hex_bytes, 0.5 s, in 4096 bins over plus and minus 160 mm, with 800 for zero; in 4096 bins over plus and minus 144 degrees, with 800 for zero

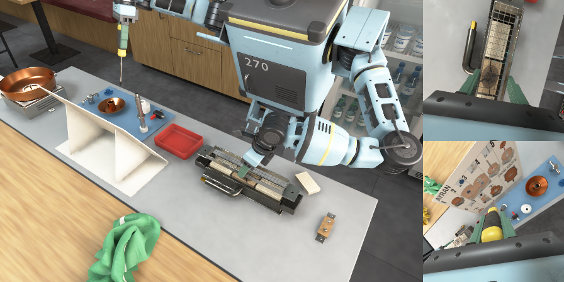R -300 422 957, -18 95 -27, -45 16 88, 29. L 106 715 666, -28 94 20, 57 -1 82, 57. Base. Camera 802, -1 67 74, 100 1 0

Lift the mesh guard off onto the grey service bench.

800800800800800800FF3B2AC0C8EC80080080091B800800800
